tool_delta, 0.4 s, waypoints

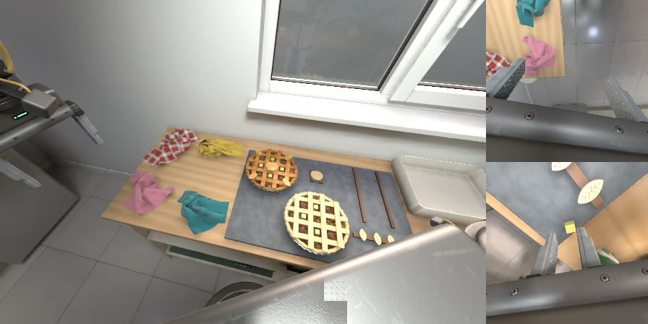R 604 645 136, 0 100 0, 68 0 73, 28. L -337 262 230, 0 100 1, -49 0 -87, 110. Base. Head -16 50. Camera 731, 0 77 64, 100 0 0

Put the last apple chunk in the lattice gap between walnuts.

R489502510500500502500 L499499501 B500500500 E500499
